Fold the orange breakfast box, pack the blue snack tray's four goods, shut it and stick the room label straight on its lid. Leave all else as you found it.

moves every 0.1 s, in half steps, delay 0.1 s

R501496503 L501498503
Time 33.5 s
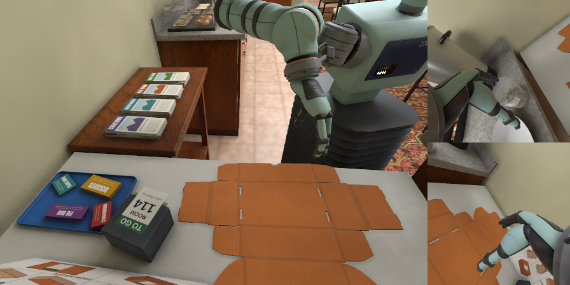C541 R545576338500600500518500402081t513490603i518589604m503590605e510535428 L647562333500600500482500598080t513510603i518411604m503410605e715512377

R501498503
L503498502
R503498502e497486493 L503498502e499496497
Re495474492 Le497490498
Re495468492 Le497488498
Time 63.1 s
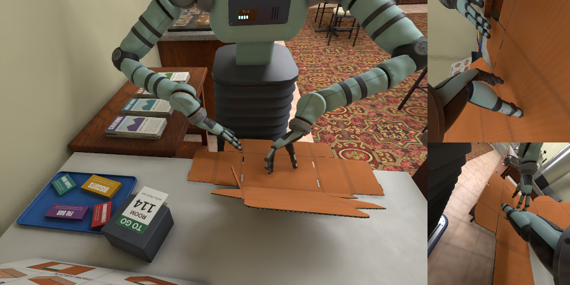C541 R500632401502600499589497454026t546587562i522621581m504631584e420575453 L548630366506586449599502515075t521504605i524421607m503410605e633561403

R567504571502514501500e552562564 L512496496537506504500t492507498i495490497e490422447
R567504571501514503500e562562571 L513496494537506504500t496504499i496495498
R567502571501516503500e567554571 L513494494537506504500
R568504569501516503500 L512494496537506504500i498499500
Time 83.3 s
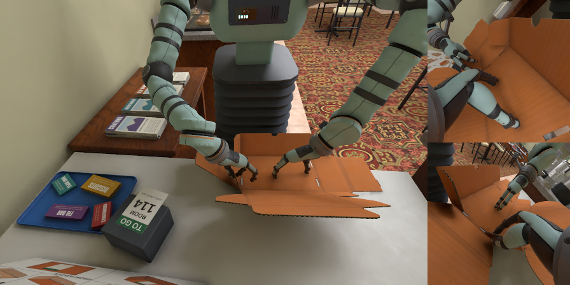C541 R510624356492600505600508496019t513537603i518547604m503590605e453575413 L552634364497600500600503507080t513510603i518411604m504410605e606527380

R526514527474506512500
R522522525479506515500 Lm500506501
R517526522486508519500
R513528517493506519500
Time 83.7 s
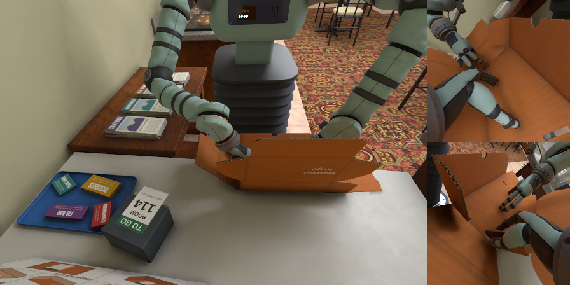C541 R513628361480597490598519488019t514537603i517547604m503590605e452580420 L552634364497600500600503507080t513510603i518411604m503410605e606527380

R510530511497504517500
R508522507500502512500 Lt499496500
Rt499504498m500502501
R499516502t499505498i500491497m502501502
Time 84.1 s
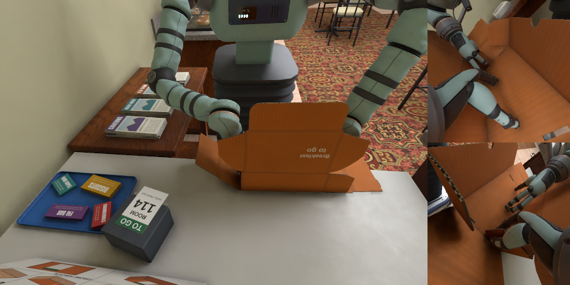C541 R515631362474596488596525486019t513536604i517547604m502587604e454581420 L552634364497600500600503507080t512510602i518411604m503410605e606527380

Rt499506498m503500502 Lt500496501m501507502
Rt499509497m505500502
Rt499512496m506500502
Rt499514495 Lt500496501
R496516502 Lm501507503
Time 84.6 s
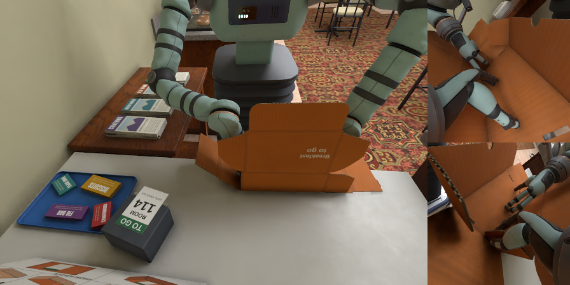C541 R515631362475596488596524486019t513534604i518545604m503586605e454581420 L552634364497600500600503507080t512510602i518411604m503410605e606527380

hold
hold
hold
hold
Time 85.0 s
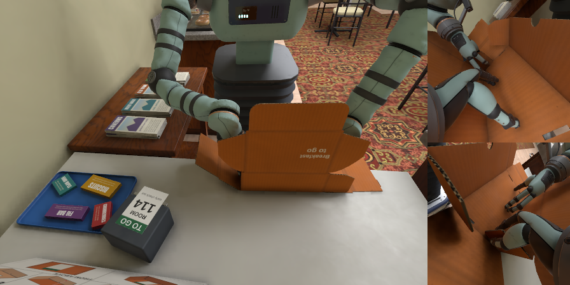C541 R515631362475596488596524485019t513535604i518546604m503586605e454581420 L552634364497600499600503507080t513510602i518411604m503410606e606527380

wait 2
Lm501507501
Lt500496500
hold
Rt498506497m500504500 Lt501495502
Rt499510495m501507500 L508500502t500486503i500506501m500509500
Rt499511495 L517472503501500498500t500487503i500511501m500513500
